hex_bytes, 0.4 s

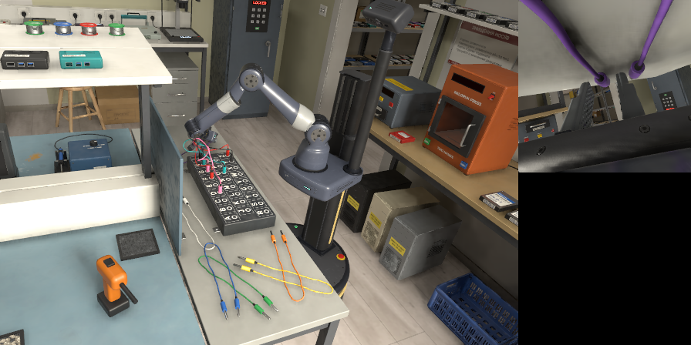R -129 904 1756, 29 58 76, -93 -2 36, 29. Base. Camera 924, 6 52 85, 99 -12 0

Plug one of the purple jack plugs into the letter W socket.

8207FC83F800800800FFF800800800
